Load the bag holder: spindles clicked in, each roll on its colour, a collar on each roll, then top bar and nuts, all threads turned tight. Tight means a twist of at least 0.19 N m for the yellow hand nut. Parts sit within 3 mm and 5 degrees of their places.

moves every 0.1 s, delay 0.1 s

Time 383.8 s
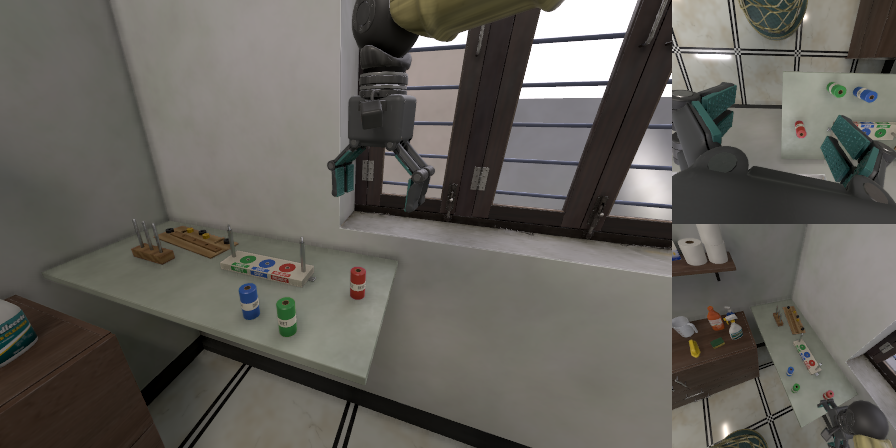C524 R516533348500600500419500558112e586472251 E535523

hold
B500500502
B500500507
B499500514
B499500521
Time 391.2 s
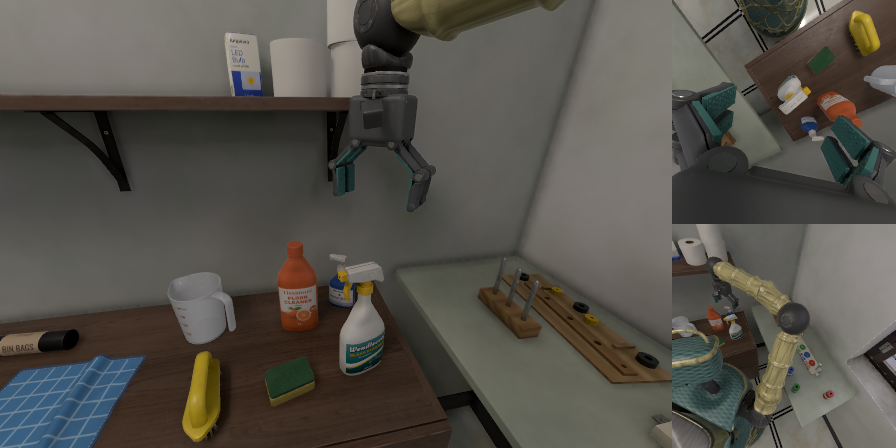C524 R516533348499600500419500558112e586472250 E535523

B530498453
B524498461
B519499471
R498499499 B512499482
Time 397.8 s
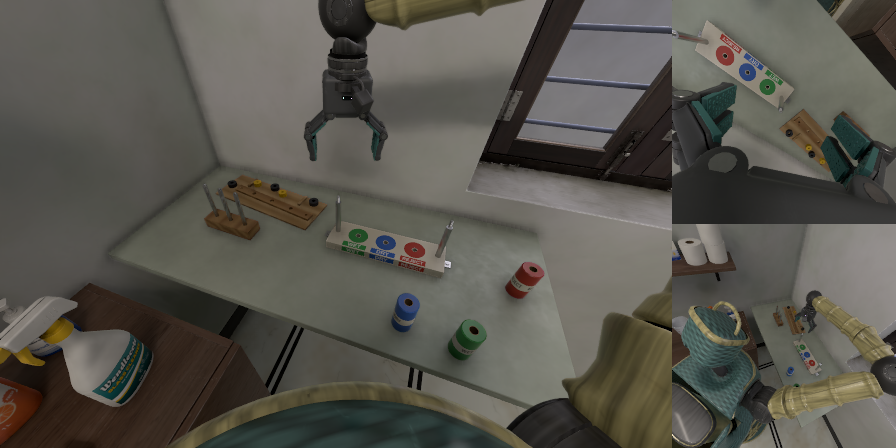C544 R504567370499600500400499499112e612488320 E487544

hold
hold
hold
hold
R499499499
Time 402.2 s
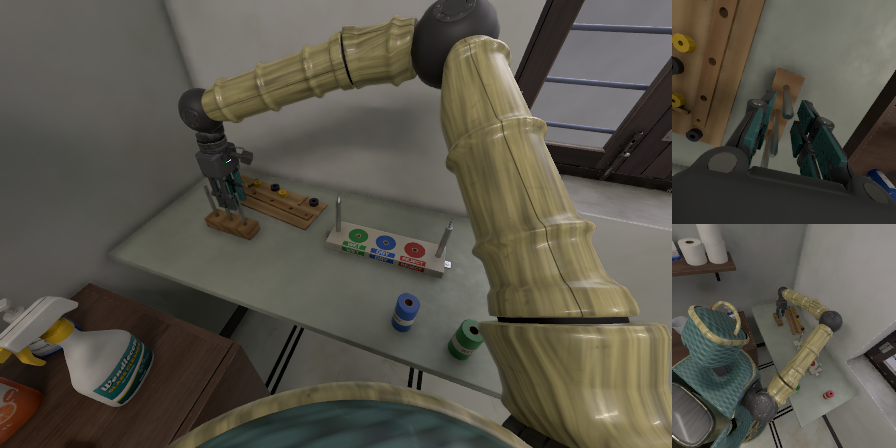C544 R429610391500600500465500406031e541518362 E487544

R500500500500500499469
hold
hold
hold
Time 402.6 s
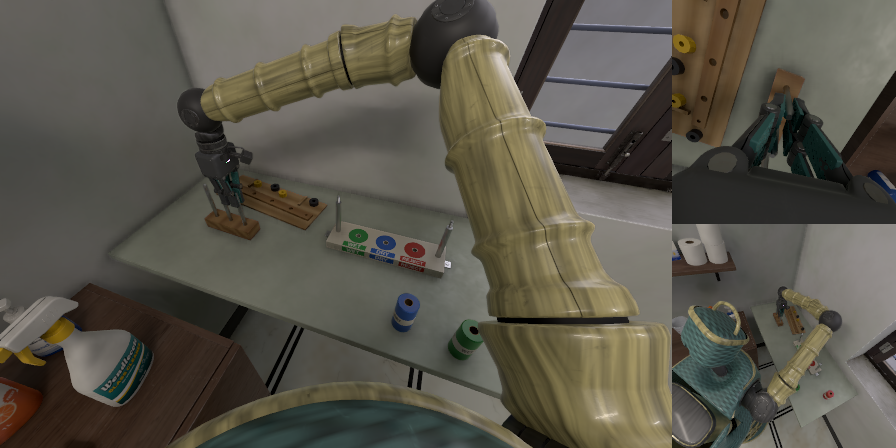C544 R430610391500600500465500406010e541518362 E487544

hold
hold
R500493500
R500481500
R503467499e507487494
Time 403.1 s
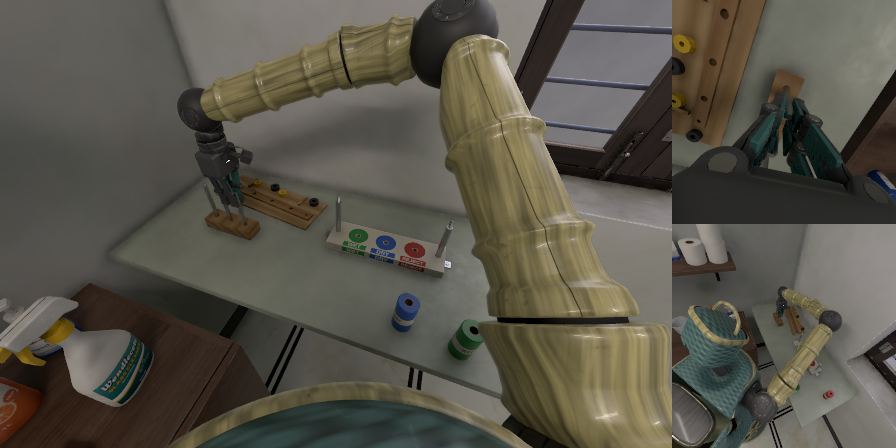C544 R430609391500600500465500406009e541518362 E487544

R508457498e513483492
R519456496e523480490
R535464494e537481490
R545473492e546484490
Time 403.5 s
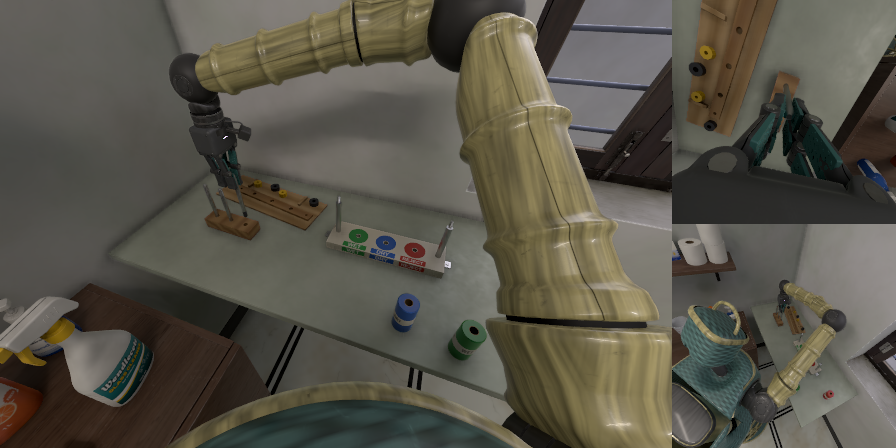C544 R434593390500600500465500406009e547510358 E487544

R550479492e550488489
R551484492e551491489
R552486491e551493488
R553487491e552495486
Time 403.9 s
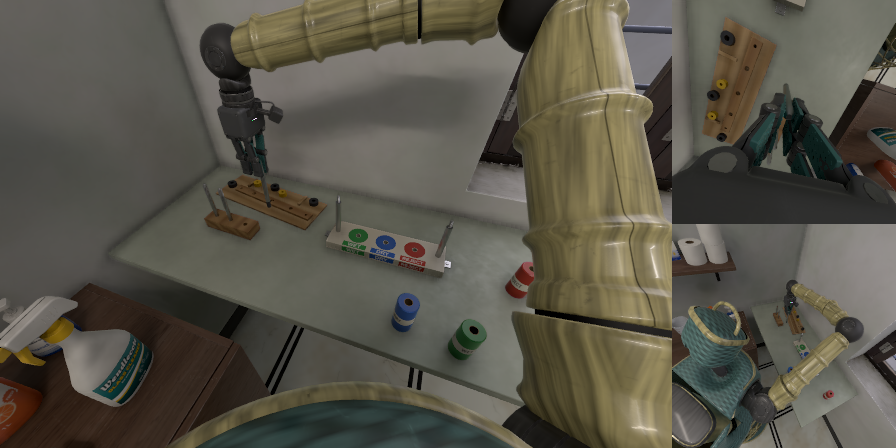C544 R454583386500600501465500406009e568505354 E487544

R554489491e551498484
R554490492e551501483
R553492492e551503482
R553494491e550505481
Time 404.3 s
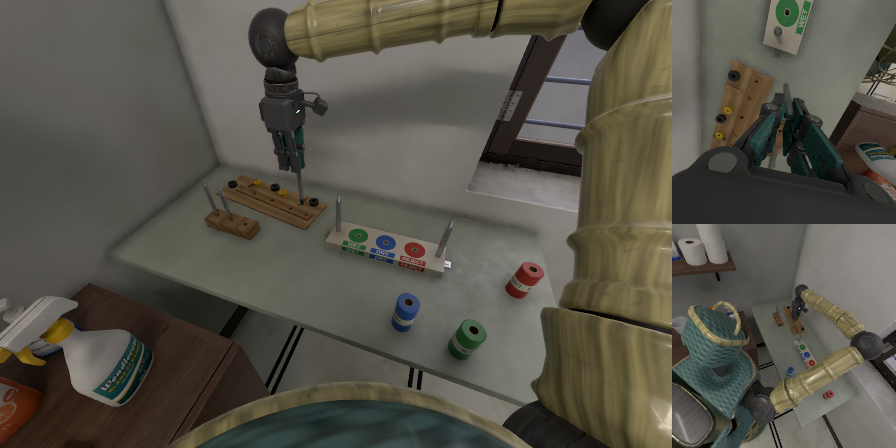C544 R477578383500600500465500406009e591503347 E487544

R554496491e550508480
R554500491e550512480
R554505491e549516479
R552513492e547520480
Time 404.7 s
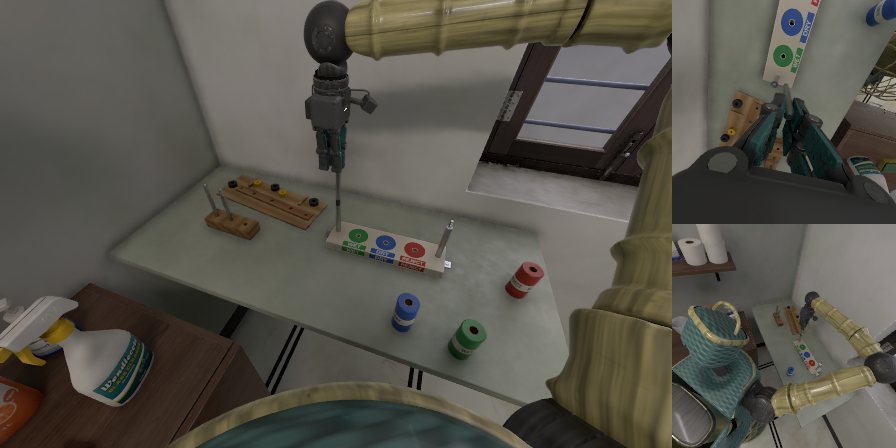C544 R503577378500600500465500406009e618509335 E487544

R548521492e543523482
R541531494e536525486
R530541495e527525492
R519541497e516521498
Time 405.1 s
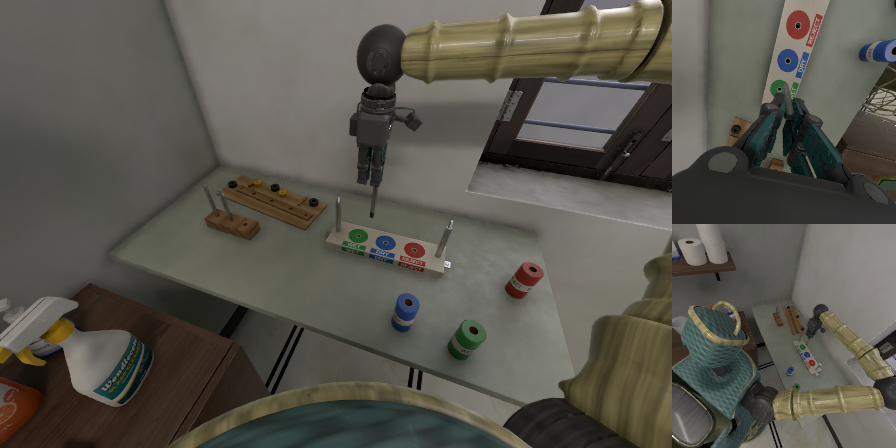C544 R521585375500600500465500406009e631517330 E487544

R508533499e508514502
R502520499
R500508499
hold
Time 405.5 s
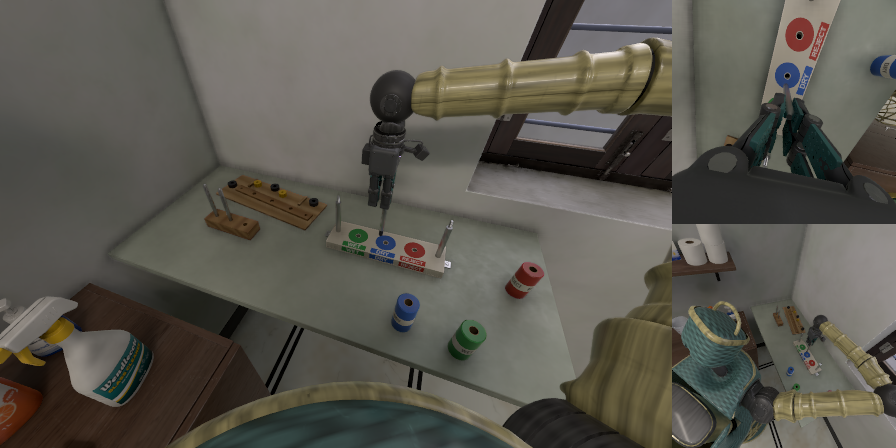C544 R526600374500600500466500406009e636524330 E487544

hold
R505505499
R509510498
R509511498
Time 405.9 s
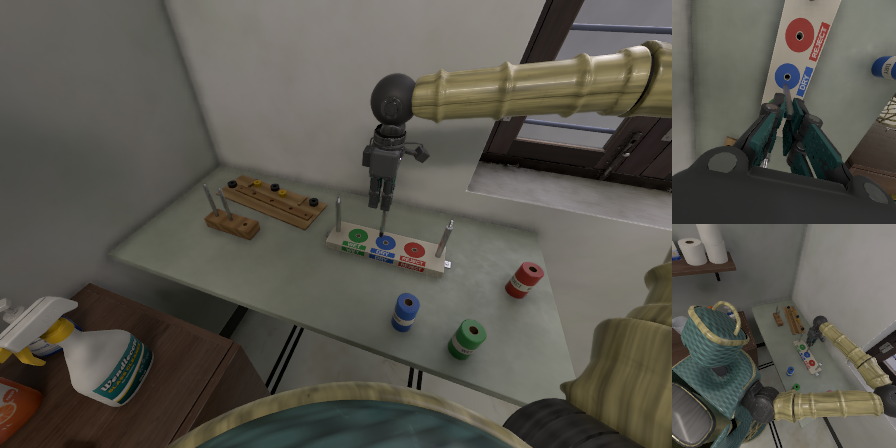C544 R527601374500600500466500406009e637524330 E487544

R506511498
R502513499
R500515499
R500515500
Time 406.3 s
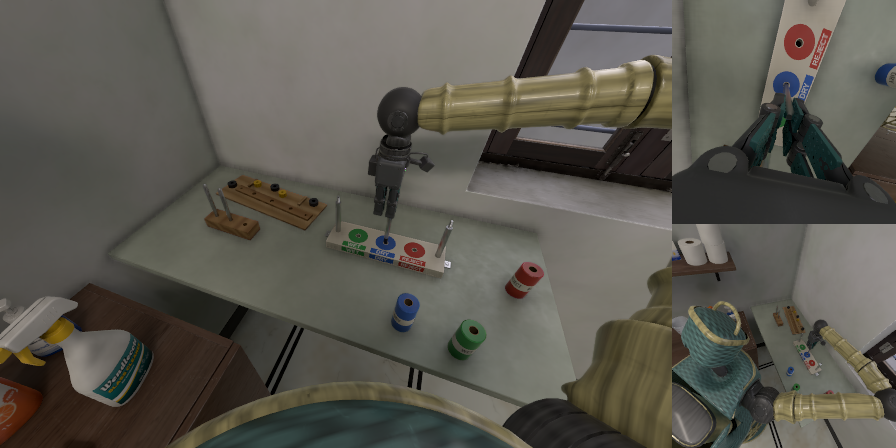C544 R530606374500600500465500406009e639527329 E487544

R500514500e500507504
R500512500e499507504
R500515500e501507503
R500516500
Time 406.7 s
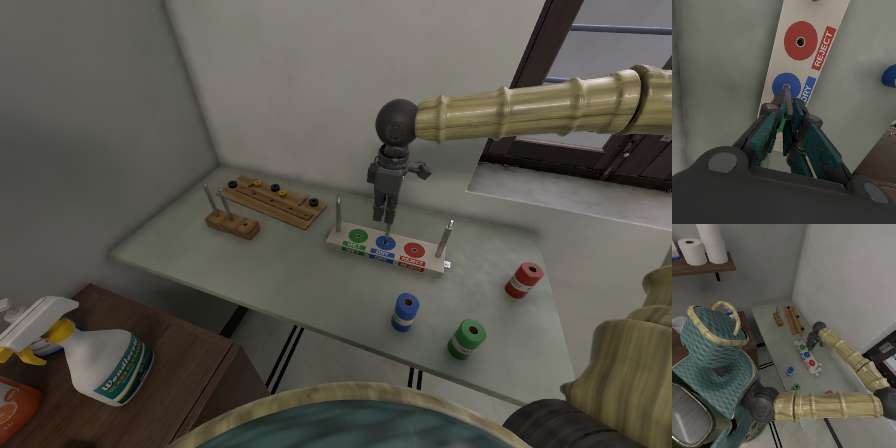C544 R530610374501600500466500406009e639529331 E487544

hold
hold
R500510500
R499505500
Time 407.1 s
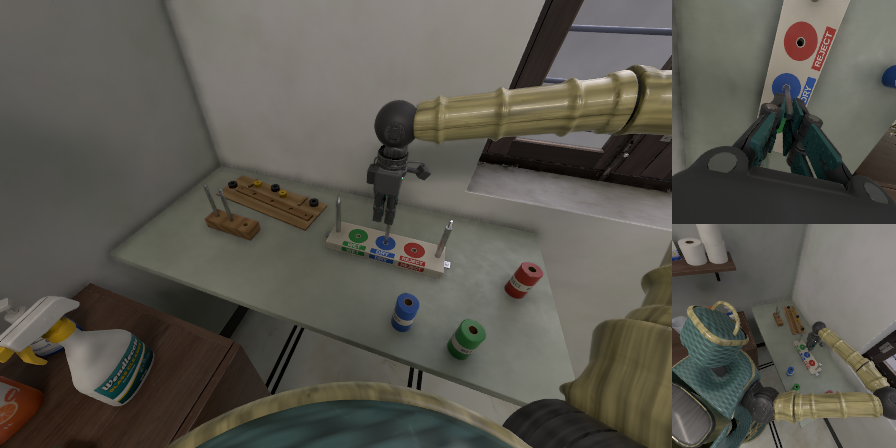C544 R530611374501600500466500406009e638529331 E487544

R499501500
R498497500
R498496500
hold
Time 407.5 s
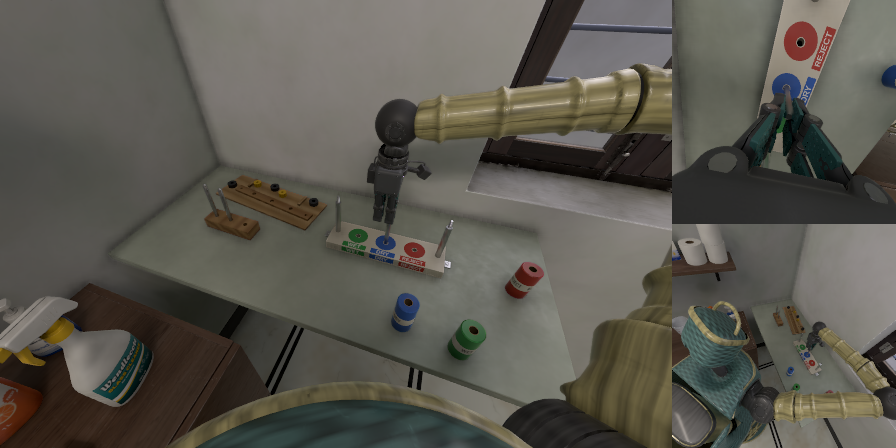C544 R530610373501600500466500406009e638528330 E487544

hold
R498496500500500500522
hold
hold
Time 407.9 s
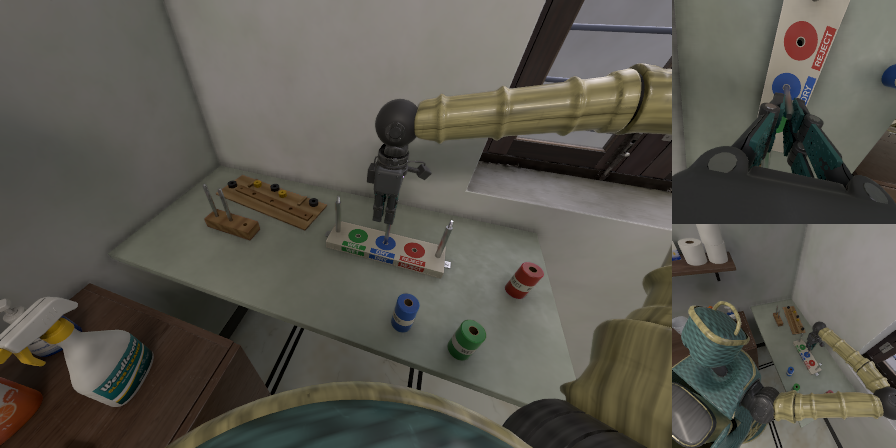C544 R530610373501600500466500406018e639528330 E487544

hold
R500494500
R500482500
R494468500e499491496
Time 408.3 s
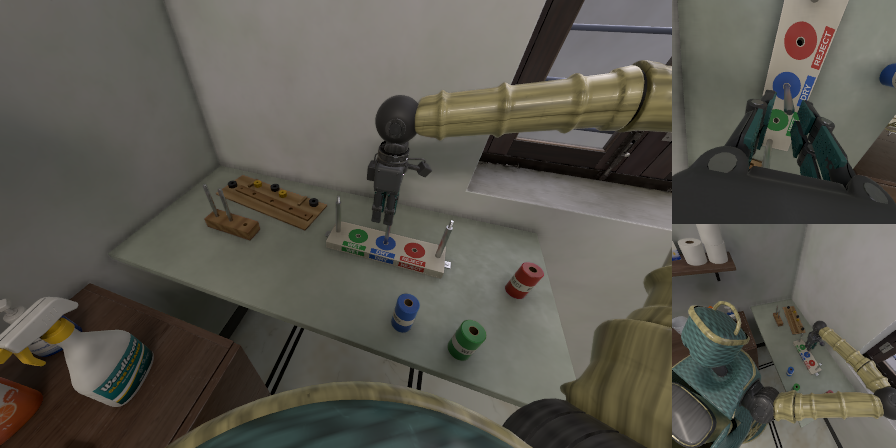C544 R530606374501600500465500406032e639527329 E487544

R486458501
R474460504500500500500
R460469507
R451481509e457477523
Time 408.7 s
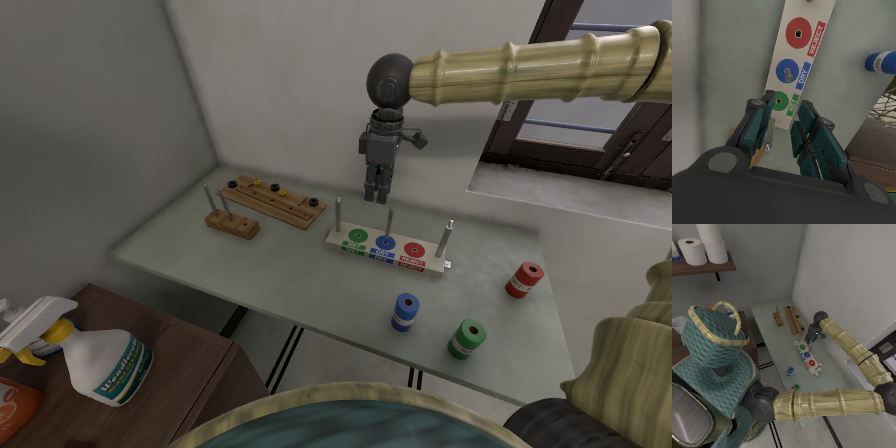C544 R522591375500600500465500406032e634520330 E487544

R447488510e453482525
R447494510e452484524
R446497509e451486523
R446500509e450490522
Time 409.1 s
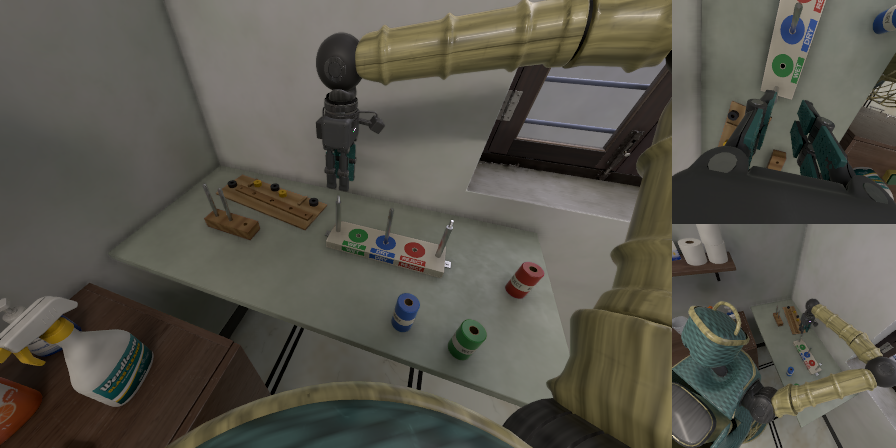C544 R500586379501600500466500406032e614511340 E487544

R446502510e450493520
R446504511e449495519
R446504510e449497518
R446505509e449500516
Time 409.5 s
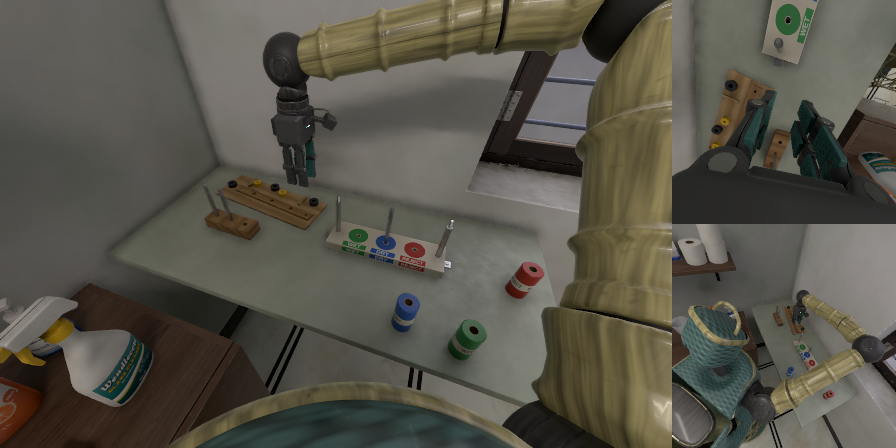C544 R476587384501600499466500406032e591507349 E487544

R446505510e449502514
R446505511e449504512
R446505511e449504510
R447506510e449507509
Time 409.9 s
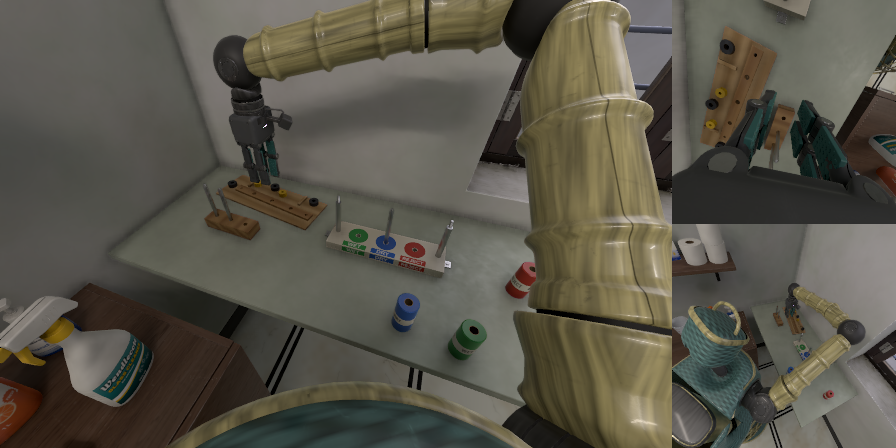C544 R450589389501600499465500406032e562508356 E487544

R447505510e450509507
R447507510e449511506
R448507510e450512504
R455509509501500501500e457512502
